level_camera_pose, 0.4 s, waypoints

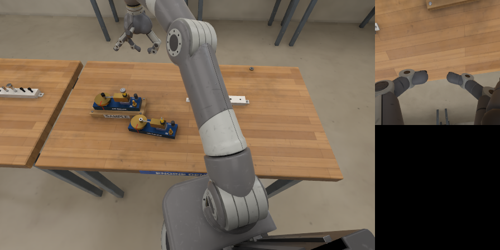R -199 539 745, 0 100 0, -96 0 27, 34, tips 0 -30 158, 30 125 157, 0 28 160, -30 125 157. Base. Camera 720, 0 85 53, 100 0 0
R450635436500600500404500527034t500500500i500500500m500500500r500500500 B500500500

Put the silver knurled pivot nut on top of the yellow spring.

R450635436500600500404500527035i500500501 B496500492
